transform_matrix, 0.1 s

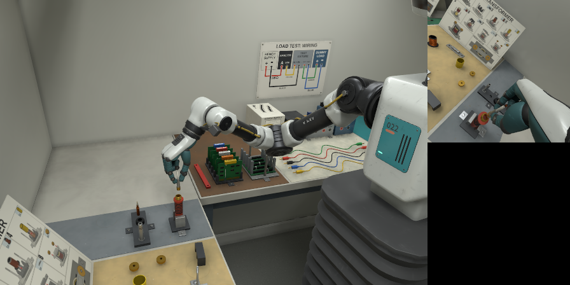R 479 -361 178, -1 8 -100, 100 10 0, 0, tips 15 37 124, 16 57 126, 6 44 66, -10 41 59, -22 41 54. Base. Camera 679 419 705, -33 -83 -45, -93 36 3
matrix: -0.096 0.995 -0.008 0.479 0.992 0.097 0.080 -0.361 0.081 0.000 -0.997 0.178; gripper: 0.000; thumb: 0.015 0.037 0.124; index: 0.016 0.057 0.126; middle: 0.006 0.044 0.066; ring: -0.010 0.041 0.059; little: -0.022 0.041 0.054
base: 0.000 0.000 0.000

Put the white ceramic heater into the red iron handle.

matrix: -0.096 0.995 -0.008 0.479 0.992 0.097 0.087 -0.361 0.087 0.000 -0.996 0.173; thumb: 0.016 0.043 0.123; index: 0.017 0.052 0.124; middle: 0.006 0.044 0.067; little: -0.021 0.040 0.055
